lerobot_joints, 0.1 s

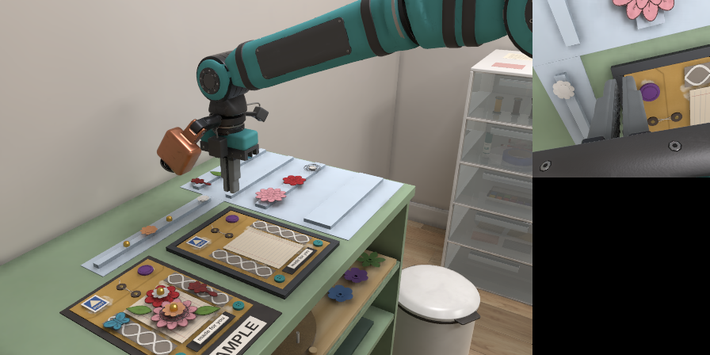R joints 13 10 100 0 70 -92, 725 -147 51, -1 1 -100, -98 19 1, 5. Camera 290 671 494, 36 -83 -42, -92 -39 -2
{"j1.pos": 12.6, "j2.pos": 10.2, "j3.pos": 100.3, "j4.pos": 0.4, "j5.pos": 69.8, "j6.pos": -91.6, "grip.pos": 5}

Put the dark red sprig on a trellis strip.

{"j1.pos": 14.6, "j2.pos": 16.5, "j3.pos": 92.0, "j4.pos": 0.2, "j5.pos": 71.5, "j6.pos": -93.6, "grip.pos": 7}
